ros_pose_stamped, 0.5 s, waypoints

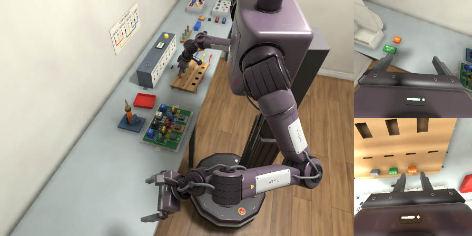R 345 -468 64, 27 -9 -96, 34 94 0, 39. L 397 455 322, 75 2 -66, 4 -100 1, 110. Base. Camera 269 721 1051, 6 -63 -77, -100 -6 -3
right_pose: {position: {x: 0.3454, y: -0.4675, z: 0.0645}, orientation: {x: 0.169, y: 0.975, z: -0.023, w: 0.144}}
right_gripper: {position: 0.0387}
left_pose: {position: {x: 0.3968, y: 0.4549, z: 0.3224}, orientation: {x: -0.912, y: -0.017, z: -0.410, w: 0.005}}
left_gripper: {position: 0.1100}
base: {forward: 0.0000, left: 0.0000, turn_left: 0.000}

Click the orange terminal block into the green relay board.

right_pose: {position: {x: 0.3442, y: -0.4679, z: 0.0375}, orientation: {x: 0.169, y: 0.975, z: -0.023, w: 0.144}}
left_pose: {position: {x: 0.3967, y: 0.4543, z: 0.3226}, orientation: {x: -0.912, y: -0.017, z: -0.411, w: 0.005}}
base: {forward: -0.0002, left: -0.0001, turn_left: 0.000}
